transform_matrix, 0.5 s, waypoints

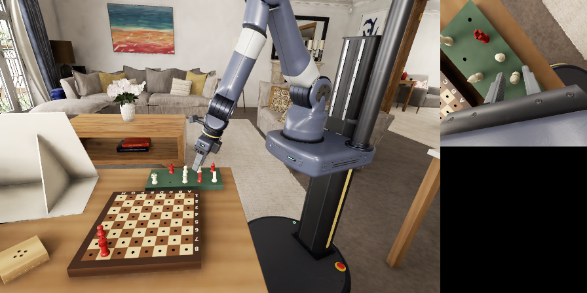R 469 -45 828, 26 -23 -94, -65 -76 0, 34. Base. Camera 683 601 1182, -38 -84 -39, -92 40 4
matrix: 0.710 -0.654 0.262 0.469 -0.613 -0.756 -0.229 -0.045 0.348 0.002 -0.938 0.828; gripper: 0.034
base: 0.000 0.000 0.000

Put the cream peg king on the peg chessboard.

matrix: 0.709 -0.654 0.265 0.469 -0.609 -0.756 -0.237 -0.046 0.356 0.006 -0.935 0.822; gripper: 0.026
